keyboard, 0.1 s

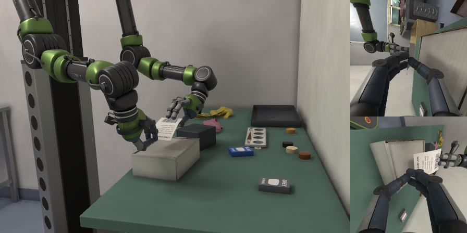R -81 247 878, 33 57 75, 23 -82 53, 0, tips 0 -5 145, 12 4 146, -12 4 146. L -17 219 1024, -60 19 -78, 7 98 19, 0, tips 0 5 145, 12 -7 146, -12 -7 147. Base. Camera 374, -1 20 98, 100 4 0

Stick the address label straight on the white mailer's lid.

-
